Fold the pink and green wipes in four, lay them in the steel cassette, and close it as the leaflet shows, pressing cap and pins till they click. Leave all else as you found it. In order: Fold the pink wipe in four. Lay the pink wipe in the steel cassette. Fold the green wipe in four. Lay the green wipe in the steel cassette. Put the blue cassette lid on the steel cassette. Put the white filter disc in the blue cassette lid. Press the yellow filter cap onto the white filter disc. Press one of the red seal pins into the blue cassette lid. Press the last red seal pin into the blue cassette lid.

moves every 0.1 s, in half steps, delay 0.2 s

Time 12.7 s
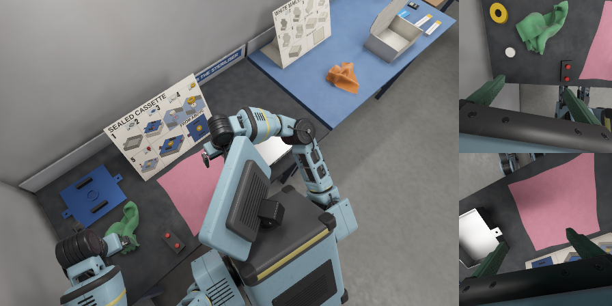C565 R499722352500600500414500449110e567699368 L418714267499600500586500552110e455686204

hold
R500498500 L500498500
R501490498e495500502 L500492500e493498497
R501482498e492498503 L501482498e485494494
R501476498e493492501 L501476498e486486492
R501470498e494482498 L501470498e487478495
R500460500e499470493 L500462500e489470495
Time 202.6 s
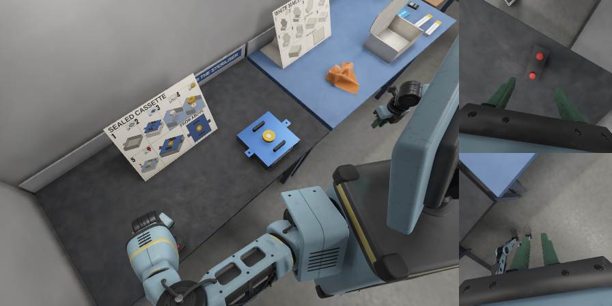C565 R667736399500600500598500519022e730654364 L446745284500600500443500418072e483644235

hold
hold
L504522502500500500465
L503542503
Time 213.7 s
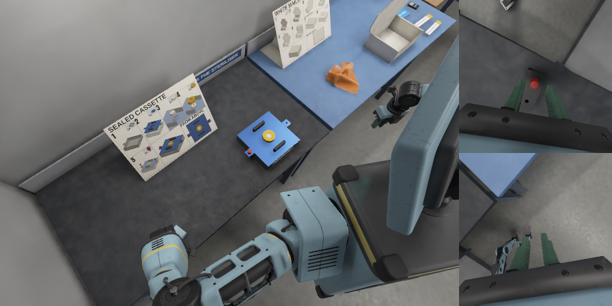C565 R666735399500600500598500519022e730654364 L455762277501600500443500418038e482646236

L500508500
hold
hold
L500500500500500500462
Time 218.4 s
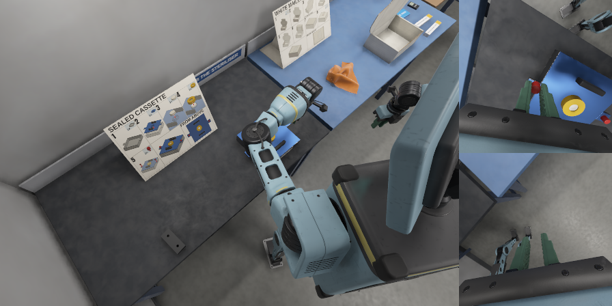C565 R666735399500600500598500519022e730654364 L581747412500600500444500417016e529691355

L485514511
L471524523
L471530523
L480528518
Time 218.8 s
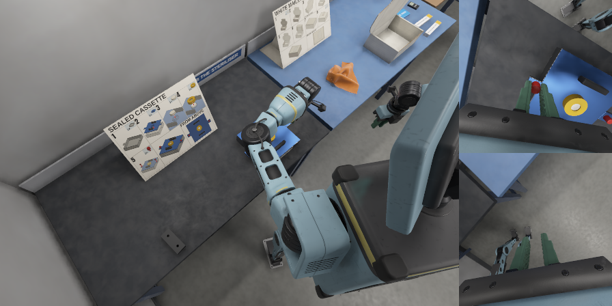C565 R666735399500600500598500519022e730654364 L578749413500600500444500417016e529692355

L488524508
L495520502e502500501
L497518501
L500516500
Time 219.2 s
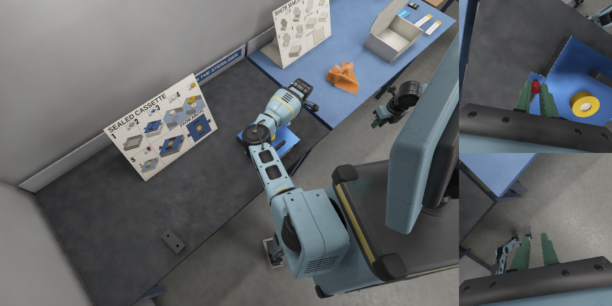C565 R666735399500600500598500519022e730654364 L575755416500600500444500417016e529693355

L501518498
L500518500
L500522500
L500520500
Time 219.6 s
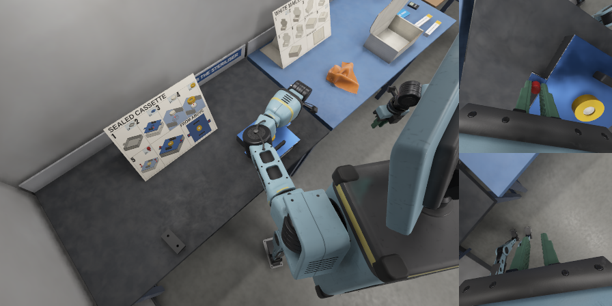C565 R666735399500600500598500519022e730654364 L575757416500600500444501417016e530694354

L500520500
hold
hold
hold
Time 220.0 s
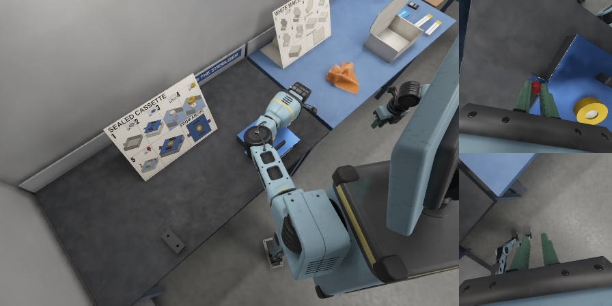C565 R666736399500600500598500519022e730654364 L575759416500600500444500417016e531695354

L500506500500500500540
L500500500500500500540
L500482500500500500538
L500458496
L503440482
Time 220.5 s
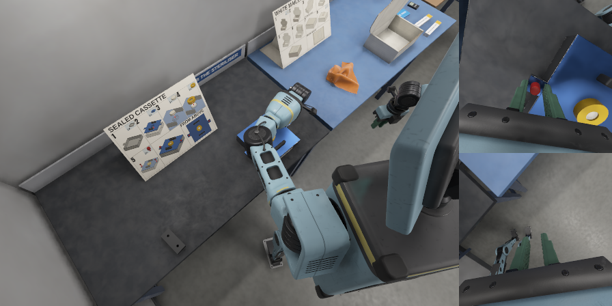C565 R666736399500600500598500519022e730655364 L575760416500600500444500417036e530695354

L506432466
L508430456
L508434454
L507448462
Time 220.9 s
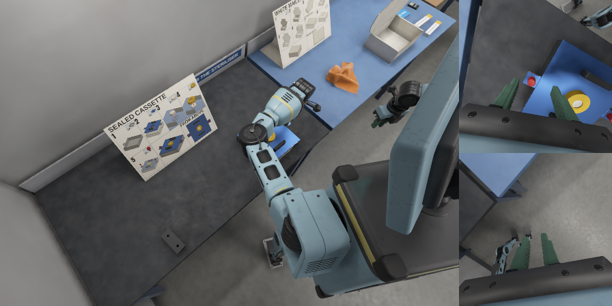C565 R666735399500600500598500519022e730654364 L575746411500600501444501417060e523690354

L504464474
L504482486
hold
hold
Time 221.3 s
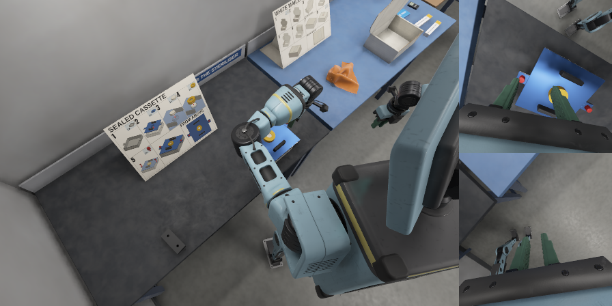C565 R666735399500600500598500519022e730654364 L577736404500600501444501417060e520688353

hold
hold
hold
hold
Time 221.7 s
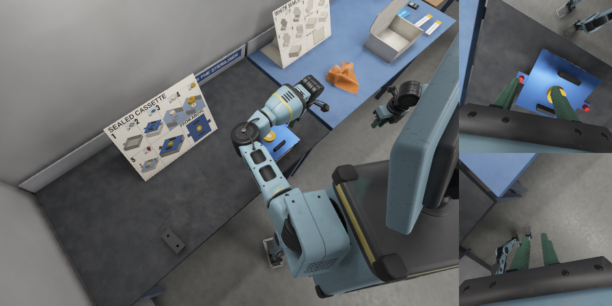C565 R666735399500600500598500519022e730654364 L577736404500600500444500417060e520688353

hold
hold
hold
hold
